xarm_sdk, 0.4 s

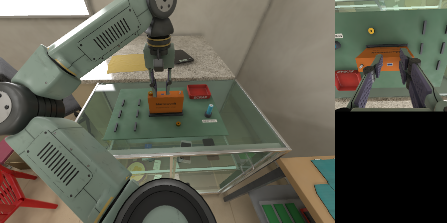R 603 3 161, -1 0 -100, 3 100 0, 33. Base. Head -3 47. Camera 237 -4 432, 69 -3 -73, -5 -100 0
arm.set_servo_cartesian([603.3, 2.9, 161.3, -179.8, -0.3, 178.1])
arm.set_gripper_position(233)
base.move(0.0, 0.0, 0.0)
head.move(-2.6, 46.6)

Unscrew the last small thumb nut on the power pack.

arm.set_servo_cartesian([632.5, 45.8, 160.5, -180.3, -0.2, 155.7])
head.move(-2.6, 46.5)
